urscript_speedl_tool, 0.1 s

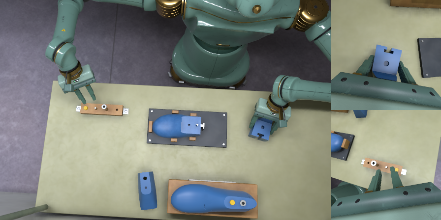R -286 1017 259, 20 85 -48, -92 0 -38, 26. L 342 1076 161, -15 87 -47, -95 1 31, 65. Base. Camera 1114, -1 98 21, 100 1 0

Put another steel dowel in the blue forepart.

speedl(in_tool([-0.005, -0.003, 0.036, 0.00, 0.00, 0.00]), a=5) # right
rq_move(196) # right
speedl(in_tool([0.021, 0.004, -0.028, -0.01, 0.00, 0.05]), a=5) # left
rq_move(128) # left
set_base([0.000, 0.000, 0.00])
